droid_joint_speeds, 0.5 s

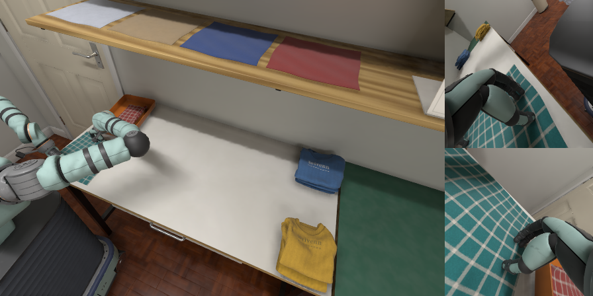R joints 85 72 -79 116 106 -45 -2, 486 -125 813, 1 1 -100, 29 96 1, 36, tips 13 14 105, 17 62 105, 4 62 105. L joints 99 34 -86 127 80 -50 34, 297 -86 813, 0 -2 -100, 17 99 -2, 34, tips 12 -14 105, 18 -62 106, 3 -61 106. Torso joints 143. Base. Camera -149 -835 1641, 67 11 -74, 21 -98 5

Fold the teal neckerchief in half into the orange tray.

[0.00, 0.00, 0.00, 0.00, 0.00, 0.00, 0.00, 0.73, 0.000, 0.009, -0.001, 0.000, -0.011, 0.000, 0.000, -0.013, 0.000, 0.00, 0.00, 0.00, 0.00, 0.00, 0.00, 0.00, 0.81, 0.000, -0.009, 0.000, 0.000, 0.019, 0.000, 0.000, 0.020, 0.000, 0.000, 0.000, 0.000, 0.000]
